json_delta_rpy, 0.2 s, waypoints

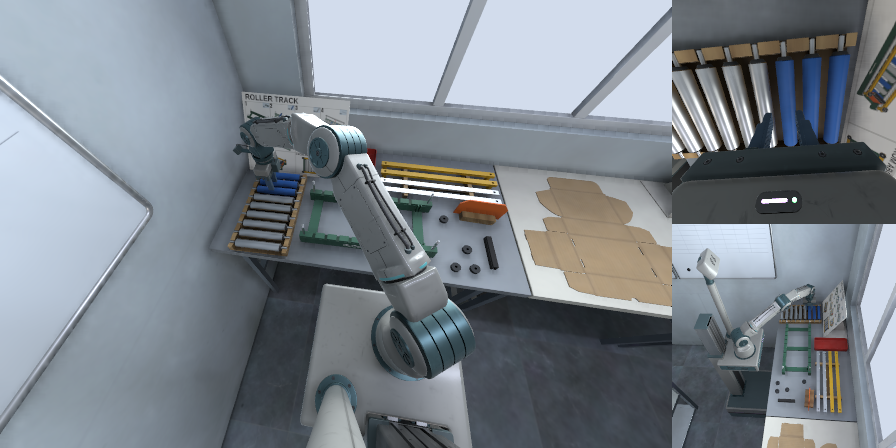R 537 483 79, -1 1 -100, 100 1 -1, 32. Base. Camera -8 160 731, 52 7 -85, 14 -99 0

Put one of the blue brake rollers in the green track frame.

{"arm": {"position": {"x": 0.0, "y": 0.0, "z": -8.0}, "rotation": {"roll": 0.1, "pitch": -0.3, "yaw": -0.3}}}
